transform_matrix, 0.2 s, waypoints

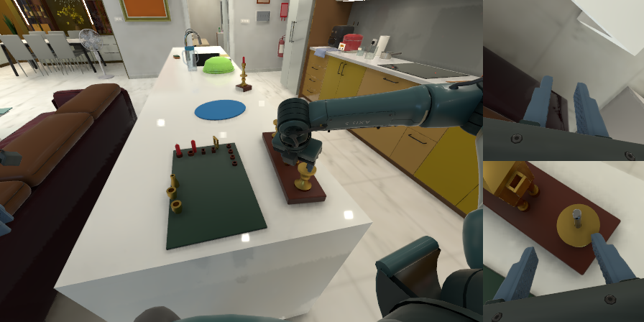R 451 -348 139, 26 -43 -87, -86 -51 0, 63. L 530 361 121, 0 1 -100, -97 -25 0, 27. Base. Head -22 38. Camera 109 -32 486, 73 -29 -62, -37 -93 0
right matrix: 0.443 -0.858 0.261 0.451 -0.743 -0.514 -0.429 -0.348 0.502 -0.004 -0.865 0.139; gripper: 0.063
left matrix: 0.251 -0.968 -0.003 0.530 -0.968 -0.251 0.010 0.361 -0.010 0.000 -1.000 0.121; gripper: 0.027
base: 0.000 0.000 0.000
head: -0.383 0.664

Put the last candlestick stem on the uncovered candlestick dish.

right matrix: 0.539 -0.781 0.316 0.475 -0.677 -0.625 -0.389 -0.301 0.501 -0.004 -0.865 0.133
left matrix: 0.251 -0.968 0.000 0.530 -0.968 -0.251 0.009 0.361 -0.009 -0.002 -1.000 0.121
